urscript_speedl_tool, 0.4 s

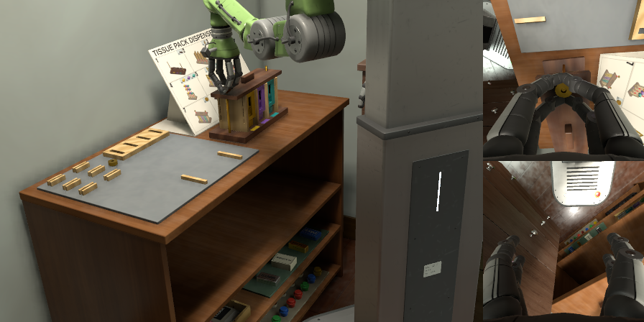R 378 546 1571, 0 100 0, -95 0 -32, 126, tips 18 -74 147, 18 74 147, -18 74 147, -18 -74 147. L -78 503 1662, 1 100 0, -79 1 61, 0, tips 19 2 145, 18 -5 147, -18 -2 144, -18 5 147. Base. Camera 672, -3 41 91, 100 7 0

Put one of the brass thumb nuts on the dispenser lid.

speedl(in_tool([0.000, 0.000, 0.000, 0.00, 0.00, 0.00]), a=5) # right
rq_move(0) # right
set_thumb([0.000, 0.000, 0.000]) # right
set_index([0.000, 0.000, 0.000]) # right
set_middle([0.000, 0.000, 0.000]) # right
set_ring([0.000, 0.000, 0.000]) # right
speedl(in_tool([0.001, 0.000, 0.001, -0.01, 0.01, 2.08]), a=5) # left
rq_move(254) # left
set_thumb([0.000, 0.000, 0.000]) # left
set_index([0.000, 0.000, 0.000]) # left
set_middle([0.000, -0.002, 0.003]) # left
set_ring([0.000, 0.000, 0.000]) # left
set_base([0.000, 0.000, 0.000])
